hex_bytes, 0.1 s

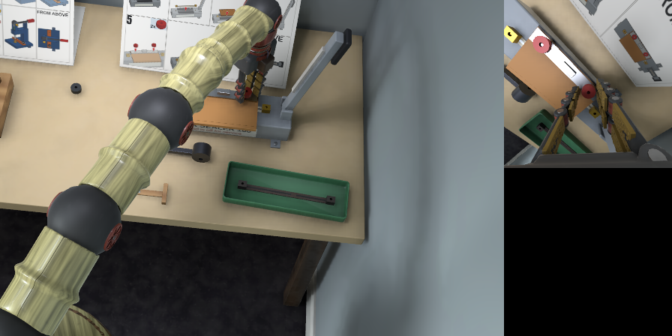R 164 1570 1108, -1 100 0, 69 0 72, 33. Camera 1665, 10 86 49, 99 -11 0

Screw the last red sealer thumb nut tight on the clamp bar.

7FD8017FC80F805559BFA
